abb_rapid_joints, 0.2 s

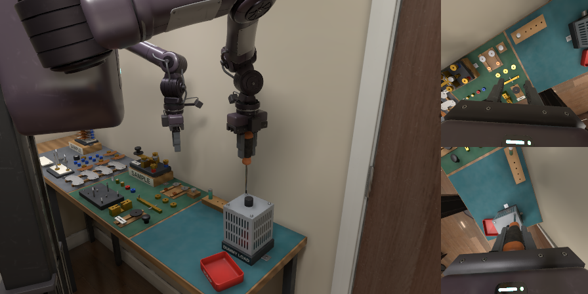R joints 104 -10 -124 76 -58 22 76, 472 85 295, 0 0 -100, 98 20 0, 29. L joints 93 84 -120 125 -68 -15 -57, 313 341 248, 0 0 -100, -9 -100 0, 44. Torso joints 946. Base. Camera 116 -721 647, 30 88 -36, 94 -33 -1
T_ROB_R: MoveAbsJ [104.1,-10.1,-123.5,75.5,-57.6,22.1,76.3], vmax, fine, tool0;
T_ROB_R: g_MoveTo 28.9;
T_ROB_L: MoveAbsJ [93.3,84.3,-119.5,125.2,-67.9,-14.5,-57.2], vmax, fine, tool0;
T_ROB_L: g_MoveTo 44.4;
Set_torso [946.3];
Set_base [0.0,0.0,0.0];

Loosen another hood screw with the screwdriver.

T_ROB_R: MoveAbsJ [105.1,-10.2,-124.4,76.8,-56.2,22.1,52.2], vmax, fine, tool0;
T_ROB_R: g_MoveTo 0.3;
T_ROB_L: MoveAbsJ [93.6,84.4,-119.3,125.4,-68.3,-14.3,-57.0], vmax, fine, tool0;
Set_torso [944.4];
